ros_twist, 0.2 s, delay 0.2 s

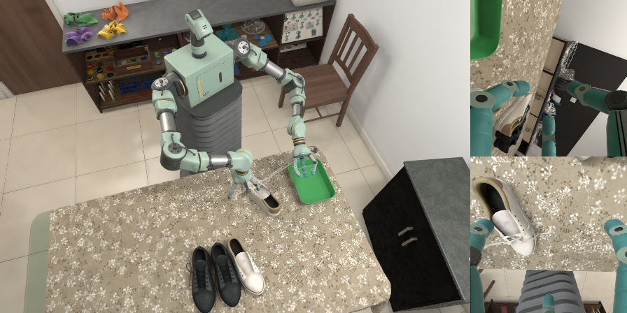R 515 -160 270, -1 -1 -100, -78 -62 2, 142, tips 0 -82 147, 71 41 146, -71 41 146. L 663 139 236, 82 -45 -36, 57 54 61, 55, tips 0 35 147, 31 -18 146, -31 -18 147. Base. Camera 994 -568 1564, -41 32 -85, 64 77 -1

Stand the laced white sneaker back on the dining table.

right_twist: {linear: {x: 0.101, y: 0.133, z: -0.147}, angular: {x: 0.00, y: -0.02, z: 1.16}}
right_gripper: {position: 0.142}
right_thumb: {thumb_x: 0.000, thumb_y: 0.000, thumb_z: 0.000}
right_index: {index_x: 0.000, index_y: 0.000, index_z: 0.000}
right_middle: {middle_x: 0.000, middle_y: 0.000, middle_z: 0.000}
left_twist: {linear: {x: 0.000, y: 0.002, z: 0.000}, angular: {x: 0.00, y: 0.00, z: 0.00}}
left_gripper: {position: 0.055}
left_thumb: {thumb_x: 0.000, thumb_y: 0.000, thumb_z: 0.000}
left_index: {index_x: 0.000, index_y: 0.000, index_z: 0.000}
left_middle: {middle_x: 0.000, middle_y: 0.000, middle_z: 0.000}
cmd_vel: {linear: {x: 0.000, y: 0.000}, angular: {z: 0.00}}
